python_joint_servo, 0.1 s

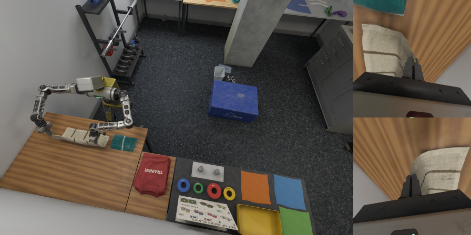R joints 120 71 -124 92 -78 62 -71, 504 -395 980, 34 16 -93, -94 6 -34, 3. L joints 84 30 -79 101 -110 83 -18, 503 58 979, 34 -16 -93, 94 7 34, 3. Torso joints 401. Base. Camera 859 855 2361, -48 -6 -87, -17 98 2
right.servo_j([2.088, 1.239, -2.167, 1.609, -1.353, 1.078, -1.245])
right.gripper.move(0.003)
left.servo_j([1.465, 0.517, -1.380, 1.761, -1.913, 1.453, -0.306])
left.gripper.move(0.003)
torso.move(0.401)
base.move(0.000, 0.000, 0.000)

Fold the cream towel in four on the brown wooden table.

right.servo_j([1.984, 1.197, -2.113, 1.554, -1.370, 1.039, -1.254])
right.gripper.move(0.000)
left.servo_j([1.440, 0.495, -1.402, 1.698, -1.942, 1.417, -0.342])
left.gripper.move(0.000)
torso.move(0.402)
